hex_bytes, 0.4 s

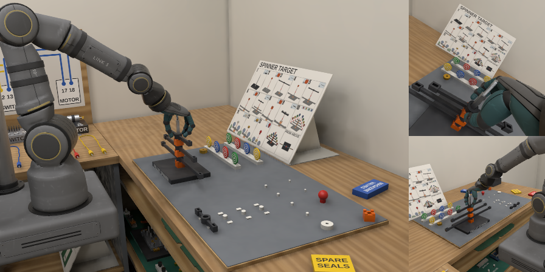R -90 359 1220, -6 96 26, 96 -2 29, 26, tips 12 20 104, 20 58 106, 5 59 105. Base. Camera 487, -1 29 96, 100 4 0

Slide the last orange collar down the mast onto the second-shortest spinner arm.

7AF80179D8008008009CC800800800800800800800800800800800800
